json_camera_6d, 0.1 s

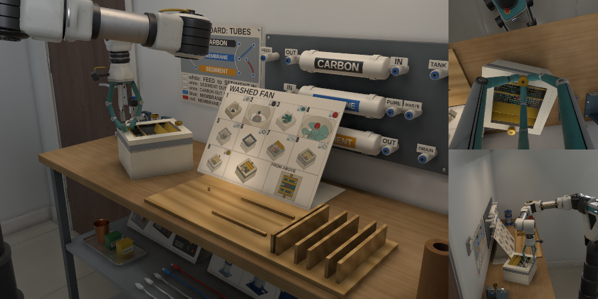R -313 -71 1369, 0 95 32, -10 -32 94, 20, tips 0 -16 199, 14 8 199, -14 9 199. Base. Camera 513, -1 -95 -32
{"arm": {"position": [-0.313, -0.071, 1.369], "rotation": [-0.995, 0.037, -0.096, -0.103, -0.318, 0.942], "gripper": 0.020, "thumb": [0.000, -0.016, 0.199], "index": [0.014, 0.008, 0.199], "middle": [-0.014, 0.009, 0.199]}, "base": [0.000, 0.000, 0.000]}

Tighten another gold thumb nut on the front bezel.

{"arm": {"position": [-0.313, -0.072, 1.370], "rotation": [-0.907, -0.134, 0.400, 0.422, -0.293, 0.858], "gripper": 0.005, "thumb": [0.000, -0.005, 0.196], "index": [0.001, 0.001, 0.195], "middle": [-0.003, 0.001, 0.194]}, "base": [0.000, 0.000, 0.000]}
